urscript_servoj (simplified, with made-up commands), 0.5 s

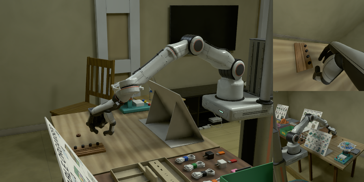R joints -14 57 62 -61 51 70, 865 94 58, 5 -4 -100, 78 -62 6, 13, tips 24 42 155, 24 91 157, 9 62 105, -14 57 94, -30 55 84. Torso joints 583. Base. Camera 1097 1403 631, -29 -92 -26, -95 31 -1
servoj([-0.2452, 1.0010, 1.0885, -1.0722, 0.8926, 1.2188])
rq_move(231)
set_thumb([0.024, 0.042, 0.155])
set_index([0.024, 0.091, 0.157])
set_middle([0.009, 0.062, 0.105])
set_ring([-0.014, 0.057, 0.094])
set_little([-0.030, 0.055, 0.084])
set_torso([0.583])
set_base([0.000, 0.000, 0.0000])

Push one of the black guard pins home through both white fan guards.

servoj([-0.2615, 1.1480, 0.9033, -1.0565, 0.9284, 1.1884])
set_ring([-0.015, 0.057, 0.094])
set_little([-0.029, 0.055, 0.084])
set_base([0.000, 0.000, 0.0002])
